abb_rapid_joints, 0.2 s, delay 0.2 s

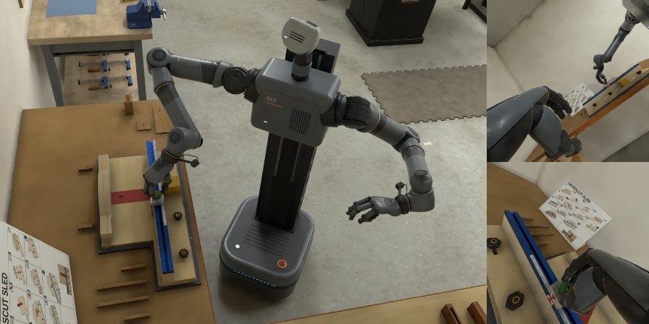R joints 34 94 -51 135 41 -71 95, 517 -320 143, 3 -1 -100, 88 -48 3, 19, tips 16 29 123, 25 63 124, 6 64 125, -14 43 56. L joints -36 45 45 127 132 -69 -61, 368 343 206, 38 -55 -74, -43 61 -67, 49, tips 17 -14 123, 27 -79 124, 6 -79 124, -13 -40 67. Torso joints 652. Base. Camera 1444 260 1454, -66 -20 -72, -37 92 8
T_ROB_R: MoveAbsJ [34.0,94.0,-50.6,134.9,40.6,-70.9,94.5], vmax, fine, tool0;
T_ROB_R: g_MoveTo 18.7;
T_ROB_R: Set_thumb [16.3,28.6,123.0];
T_ROB_R: Set_index [25.0,63.1,124.5];
T_ROB_R: Set_middle [5.6,64.4,124.7];
T_ROB_R: Set_ring [-13.6,42.8,56.2];
T_ROB_L: MoveAbsJ [-36.4,45.1,45.2,127.3,132.5,-68.9,-61.5], vmax, fine, tool0;
T_ROB_L: g_MoveTo 48.6;
T_ROB_L: Set_thumb [17.0,-14.2,123.4];
T_ROB_L: Set_index [26.5,-79.5,124.5];
T_ROB_L: Set_middle [5.6,-79.1,124.2];
T_ROB_L: Set_ring [-13.1,-40.4,66.9];
Set_torso [651.5];
Set_base [0.0,0.0,0.0];

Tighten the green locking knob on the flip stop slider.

T_ROB_R: MoveAbsJ [43.5,77.2,-53.6,127.9,45.6,-104.5,121.5], vmax, fine, tool0;
T_ROB_R: g_MoveTo 3.6;
T_ROB_R: Set_thumb [20.5,55.7,112.7];
T_ROB_R: Set_index [23.9,48.8,119.3];
T_ROB_R: Set_middle [5.6,50.5,118.7];
T_ROB_R: Set_ring [-13.4,42.9,56.2];
T_ROB_L: MoveAbsJ [-36.5,45.0,45.5,127.5,132.6,-69.0,-61.4], vmax, fine, tool0;
T_ROB_L: g_MoveTo 48.7;
T_ROB_L: Set_thumb [17.0,-14.1,123.4];
T_ROB_L: Set_index [26.2,-78.9,124.5];
T_ROB_L: Set_middle [5.6,-79.0,124.1];
T_ROB_L: Set_ring [-13.1,-40.4,67.0];
Set_torso [650.3];
